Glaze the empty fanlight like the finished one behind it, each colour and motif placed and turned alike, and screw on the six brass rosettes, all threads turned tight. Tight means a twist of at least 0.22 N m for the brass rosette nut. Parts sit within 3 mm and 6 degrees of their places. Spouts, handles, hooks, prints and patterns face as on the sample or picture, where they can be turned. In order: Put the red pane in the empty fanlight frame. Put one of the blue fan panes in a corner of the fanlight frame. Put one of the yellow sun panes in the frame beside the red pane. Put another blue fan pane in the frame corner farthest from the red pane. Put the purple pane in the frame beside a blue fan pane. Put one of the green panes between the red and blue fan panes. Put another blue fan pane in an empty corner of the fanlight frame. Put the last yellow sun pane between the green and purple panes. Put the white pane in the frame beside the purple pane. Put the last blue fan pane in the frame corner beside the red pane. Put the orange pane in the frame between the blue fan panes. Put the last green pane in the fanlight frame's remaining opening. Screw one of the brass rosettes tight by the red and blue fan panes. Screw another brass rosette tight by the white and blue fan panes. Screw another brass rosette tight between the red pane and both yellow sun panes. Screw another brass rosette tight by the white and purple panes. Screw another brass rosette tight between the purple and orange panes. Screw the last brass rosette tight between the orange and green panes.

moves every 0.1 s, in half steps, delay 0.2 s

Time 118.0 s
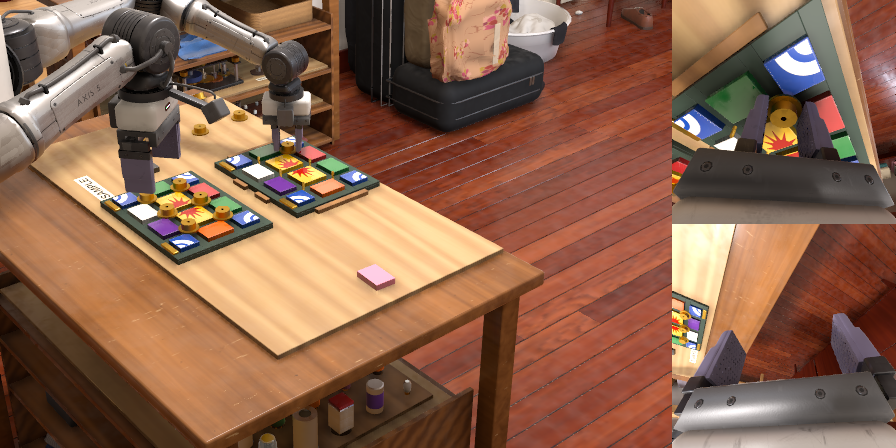C529 R438660571500600500481500402094e387635512 L473737754500600500600500505033e400666781

hold
hold
hold
hold
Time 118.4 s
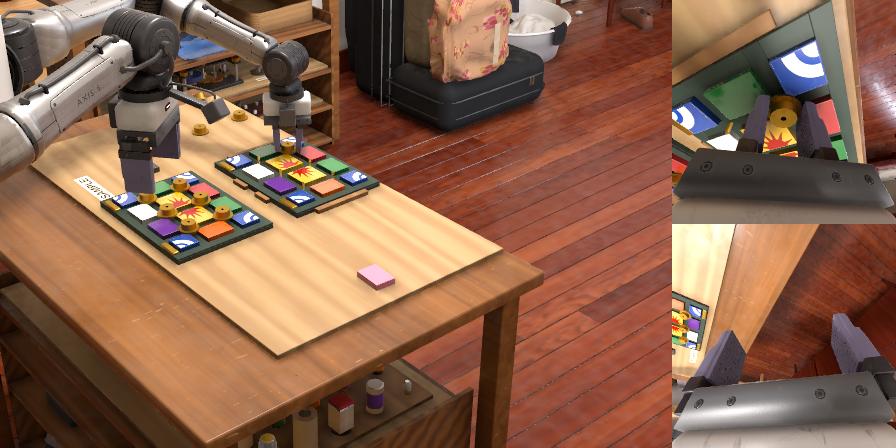C529 R438660571500600500481500402094e387635512 L473737754500600500600500506025e400666781

hold
hold
L500500500500540500500
L500500500500582500500
L500500500500606500500e499496503
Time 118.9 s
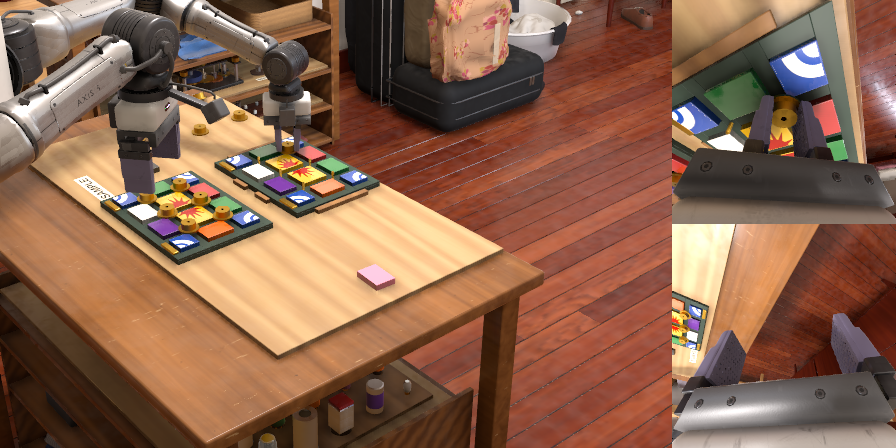C529 R438660571500600500481500402094e387635512 L473737754500600500600500496024e400666781

L500500500500612500500
L500500500500614500500
L500500500500614500500
L500500500500612500500e499498503
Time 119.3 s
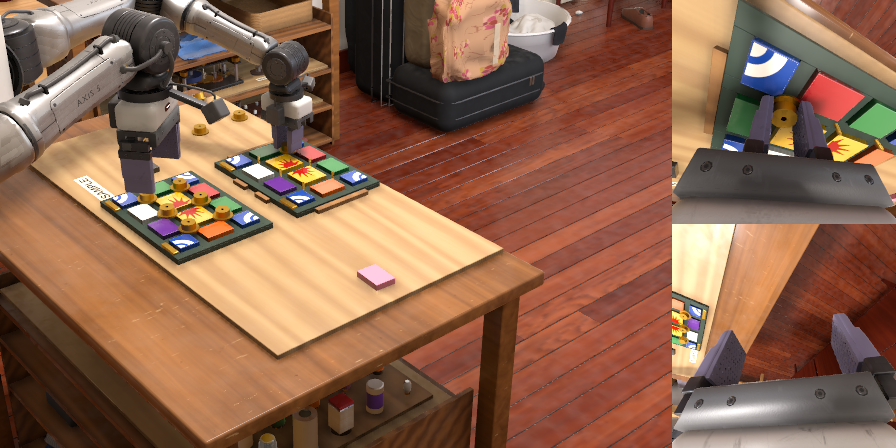C529 R438660571500600500481500402094e387635512 L473737754500600500568500427024e400666781

L500500500500612500500
L500500500500614500500
L500500500500614500500
L500500500500614500500e501496502
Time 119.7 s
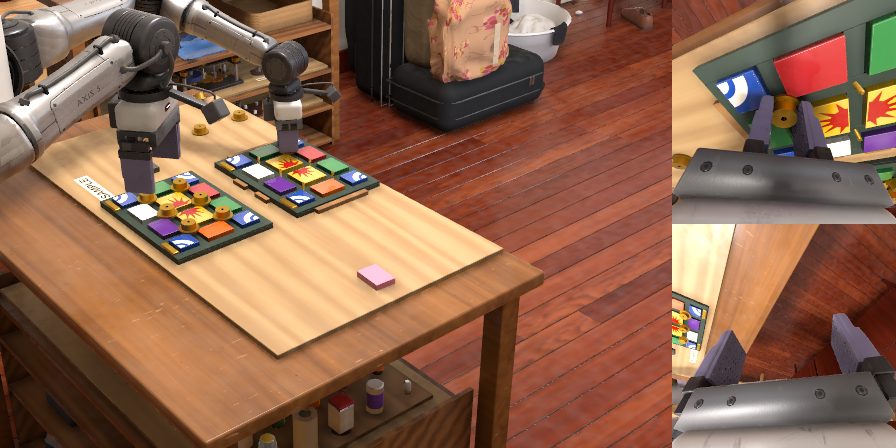C529 R438660571500600500481500402094e387635512 L473737754500600500494500400024e400666781

L500500500500614500500
L500500500500614500500
L500500500500614500500
L500500500500614500500e501498502
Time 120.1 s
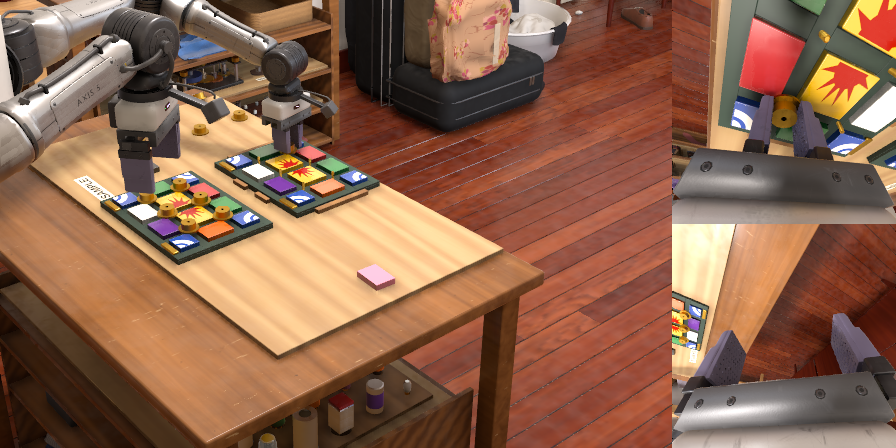C529 R438660571500600500481500402094e387635512 L473737754500600500423500436024e400666781

L500500500500614500500
L500500500501614502500
L500500500501614502500
L500500500500614500500e501498502
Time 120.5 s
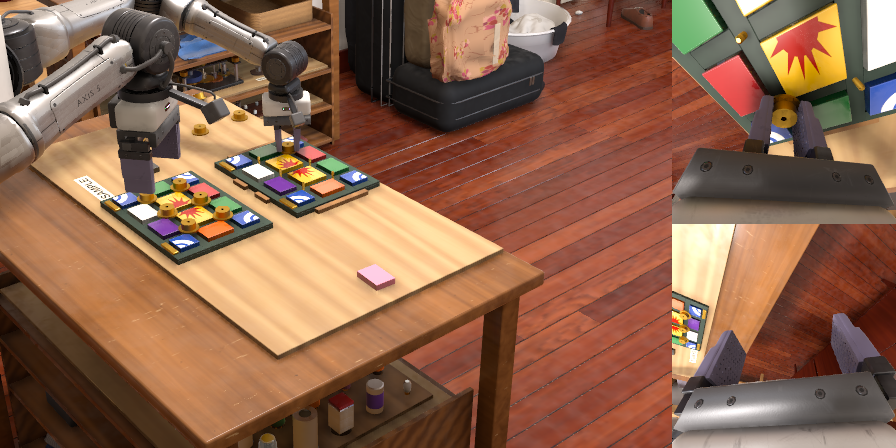C529 R438660571500600500481500402094e387635512 L473737754500600500401500512024e400666781

L500500500500614500500
L500500500500606500500
L500500500500590500500
L500500500500556500500
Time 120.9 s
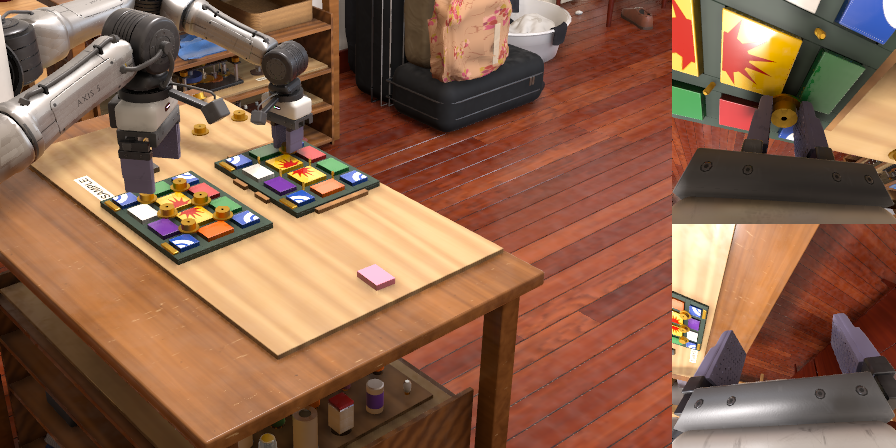C529 R438660571500600500481500402094e387635512 L473737754500600500438500579027e400666781

hold
hold
hold
L500500500500500500510
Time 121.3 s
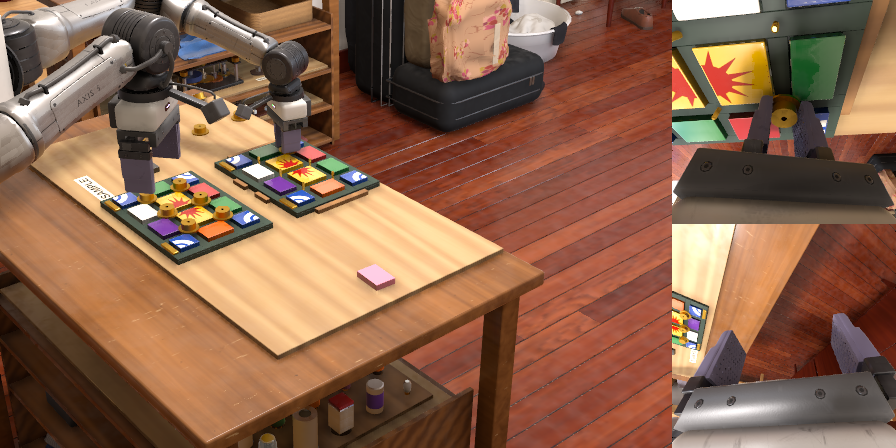C529 R438660571500600500481500402094e387635512 L473737754500600500459500591026e400666781

L500500500500500500508
hold
hold
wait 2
L498490501500500500508
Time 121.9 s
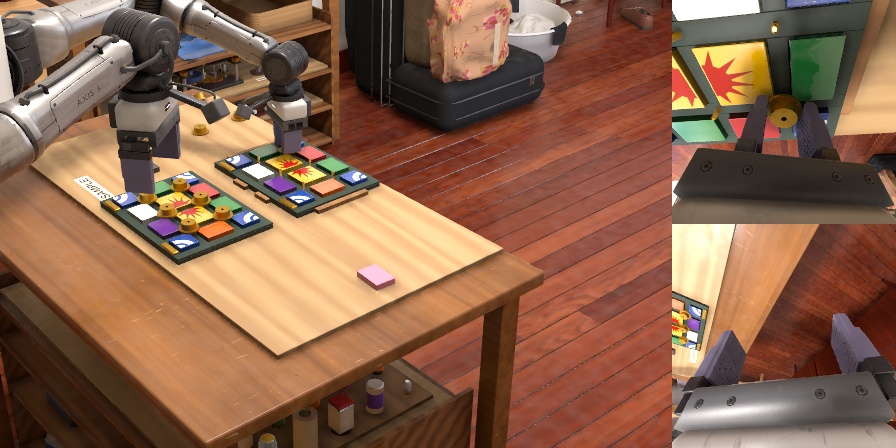C529 R438660571500600500481500402094e387635512 L473737754500600500459500591034e400666781

L498472501500498500500
L484460512500478500500
L460462530500446500500
L437474545500418500500
L425488553500402500500
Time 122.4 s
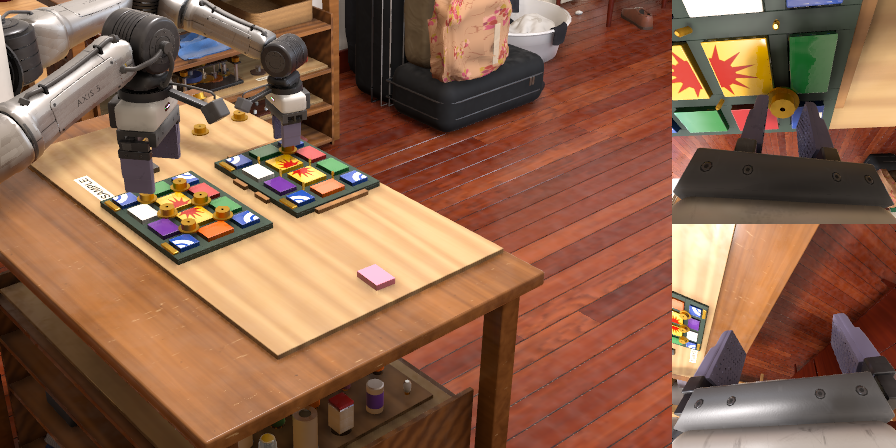C529 R438660571500600500481500402094e387635512 L471731756500600500450500586040e394665784

L423498554500396500500
L423500554500394500500e411512524
Re500502500 L421500555498394501500e409520521
L421500555498396501500
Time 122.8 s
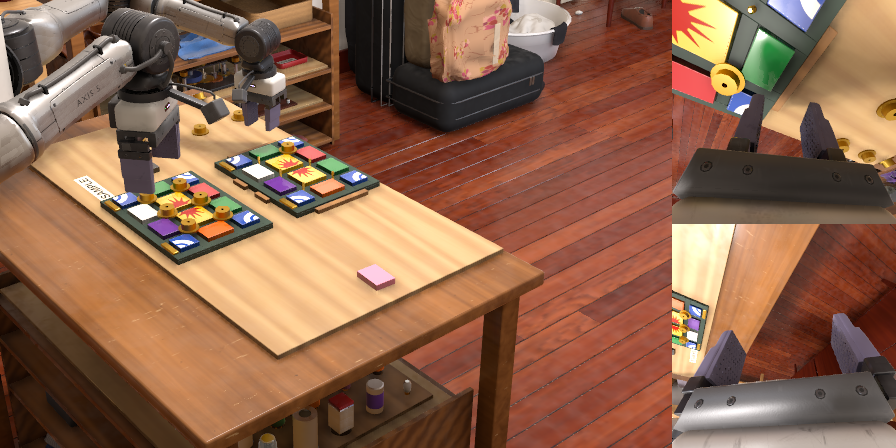C529 R438660571500600500481500402094e387635512 L455729767501600500406500533042e376667790

L422500552500396500500
L421502555501394502500
L425502553500396500500e415520500
L426502552500400500500e421524496
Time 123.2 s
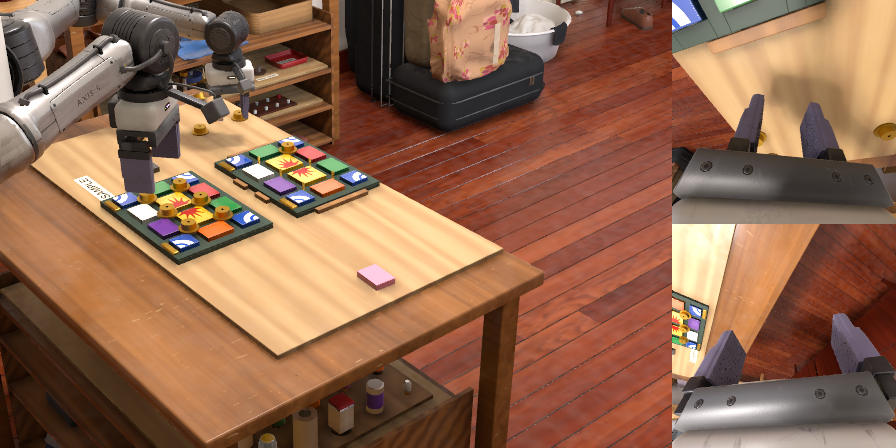C529 R438660571500600500481500402094e387635512 L439729778500600500409501460042e357670792

L440508541500420500500
L461520528498448501500
L483520514500474500500
L494512506500490500500
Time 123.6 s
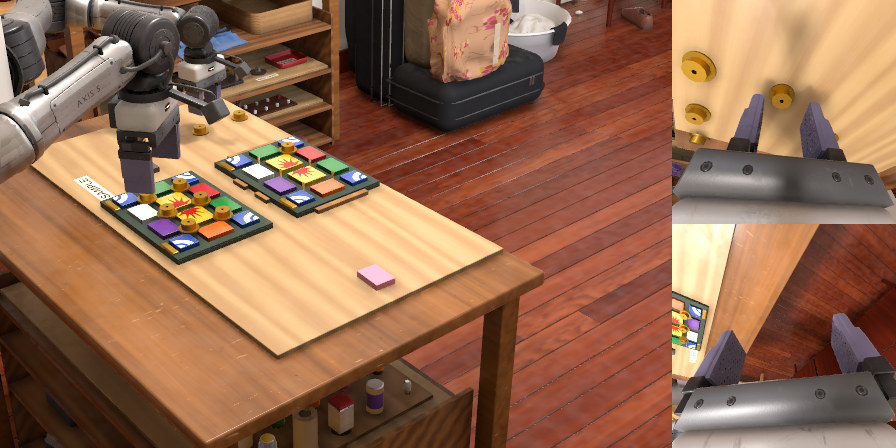C529 R438660571500600500481500402094e387635512 L424731788500600500453500411042e343674791

hold
hold
hold
L502516499501500502500
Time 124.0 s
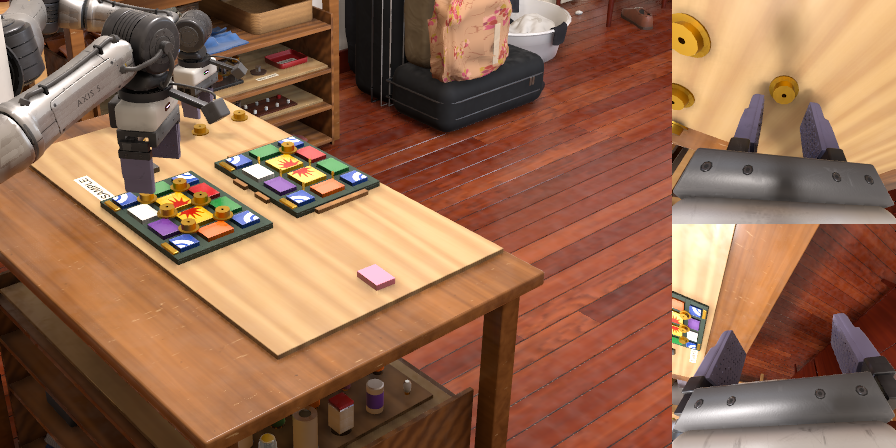C529 R438660571500600500481500402094e387635512 L423733788500600500458500409042e342674791

L502534499
L502540499
L500536500500500500475
L500528500
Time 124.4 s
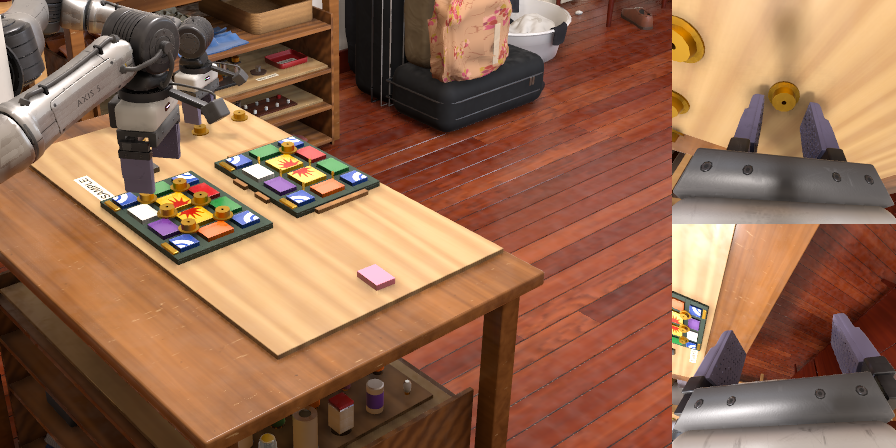C529 R438660571500600500481500402094e387635512 L424738788500600500458500409042e344673791

L500520500
L500510500e497508499
hold
L500502500
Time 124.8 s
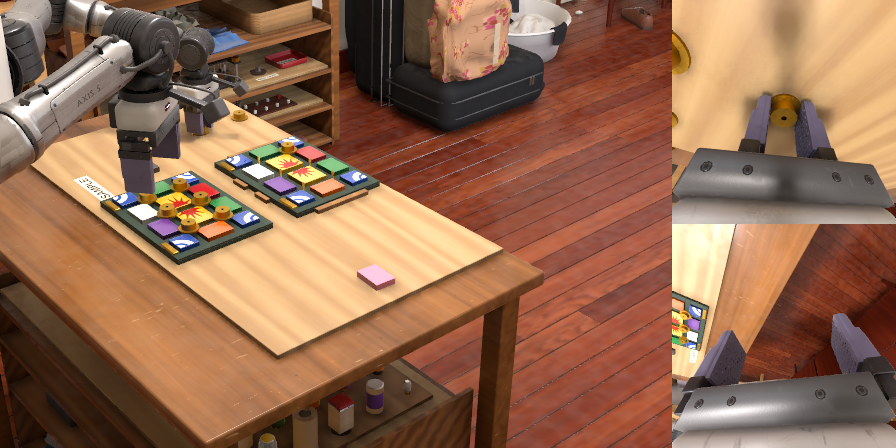C529 R438660571500600500481500402094e387635512 L424742788500600500458500409027e345673791

hold
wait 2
L500486500
L502466499500498500500
L509440487500482500500
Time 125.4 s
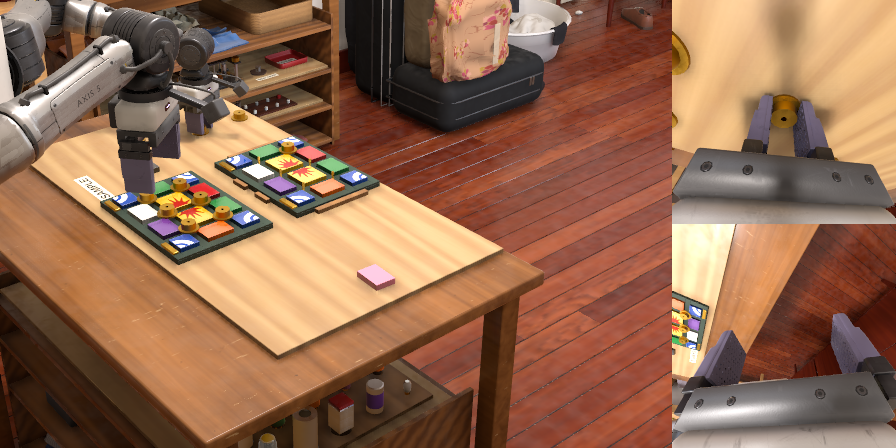C529 R438660571500600500481500402094e387635512 L424741788500600500458500409026e345674791

L520426475500462500500
L534446457500438500500e530500502
L546480442500418500500e552502503
L549498433500408500500
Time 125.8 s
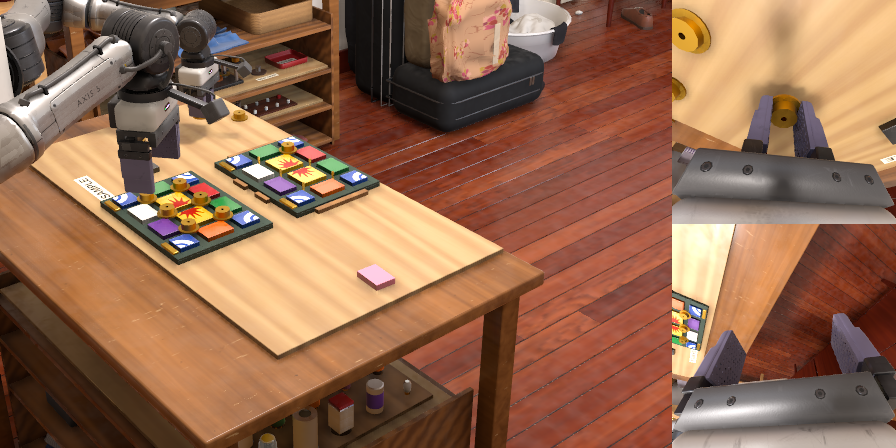C529 R438660571500600500481500402094e387635512 L427729784500600500482500402026e347673791

L551500432499406498500
L551500434499406498500
L549500435500404500500
L549500435500404500500
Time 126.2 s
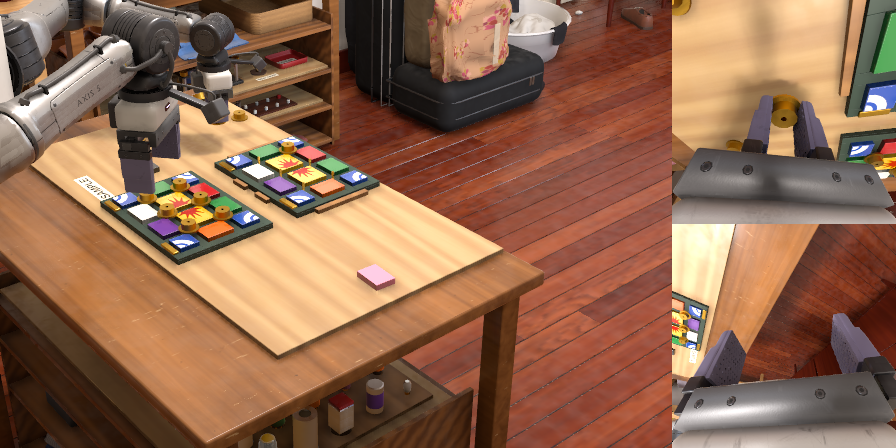C529 R438660571500600500481500402094e387635512 L438729770500600500547500412026e360671792

L551500434500406500500
L551498434499406498500
L549498435500404500500
L547500436500406500500
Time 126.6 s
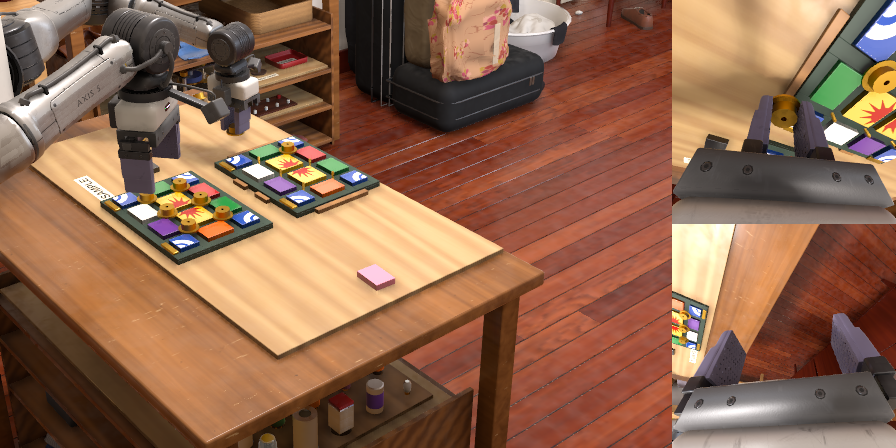C529 R438660571500600500481500402094e387635512 L449729756500600500592500461026e376667790

L545502440500414500500
L533510455499436498500
Re501500502 L520516473499458498500e534490486
L507514488500480500500
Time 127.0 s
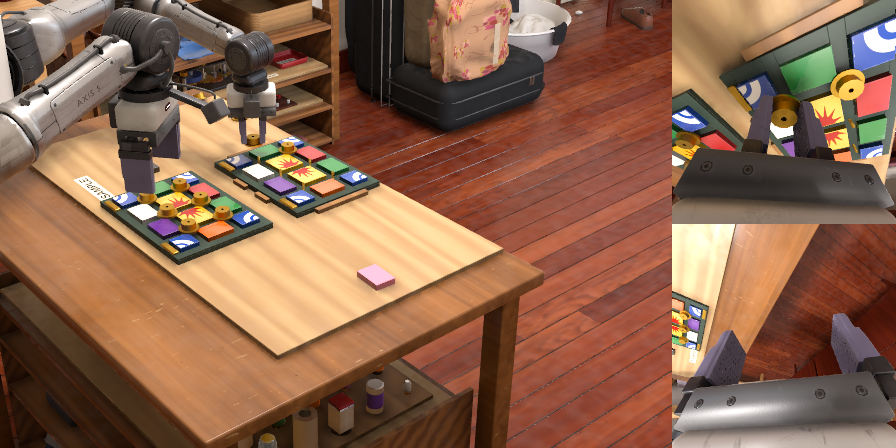C529 R438660571500600500481500402094e387635512 L458730744500600500598500519026e390665786

hold
hold
hold
L500510500
L501520502
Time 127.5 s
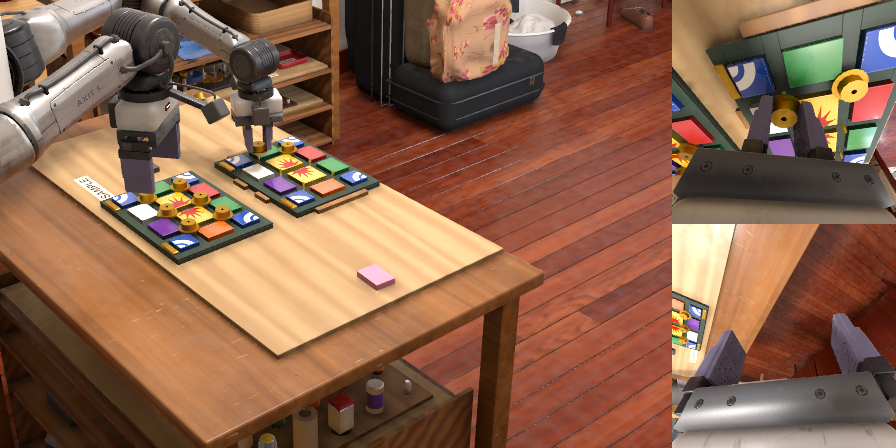C529 R438660571500600500481500402094e387635512 L459732743500600500596500527026e392664785

L501522502
L500516500
L500512500
L500512500502506499500
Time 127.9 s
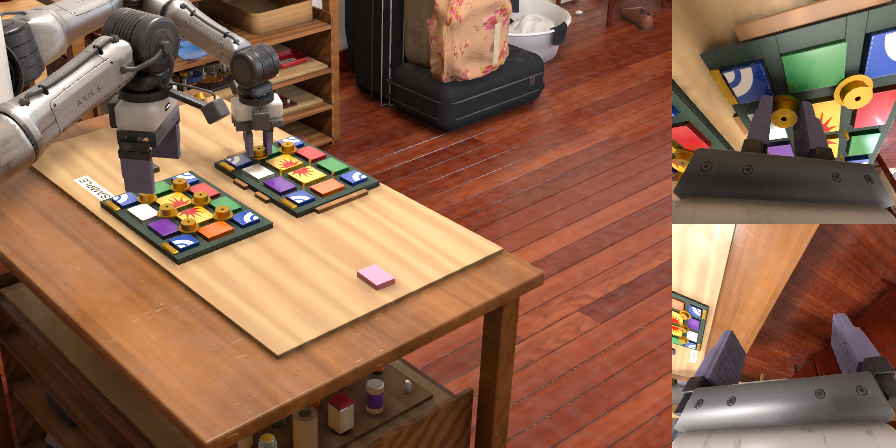C529 R438660571500600500481500402094e387635512 L459735743500600500596500527026e393665784

L502506499500542500500
L502502499500584500500
L502502499499612498500
L500502500500620500500
